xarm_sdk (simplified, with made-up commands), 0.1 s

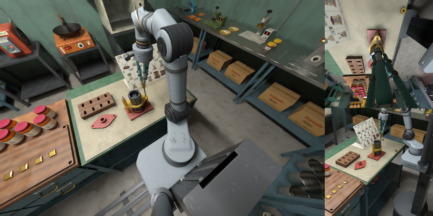R 504 -67 281, 2 13 -99, -72 -68 -10, 22. Base. Camera -1 129 746, 46 -31 -83, -56 -83 0
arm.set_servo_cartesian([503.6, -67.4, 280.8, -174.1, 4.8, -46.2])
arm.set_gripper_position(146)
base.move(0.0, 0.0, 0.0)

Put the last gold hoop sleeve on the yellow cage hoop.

arm.set_servo_cartesian([503.5, -64.9, 278.3, -176.7, 2.2, -46.0])
arm.set_gripper_position(94)
base.move(0.0, 0.2, 0.0)
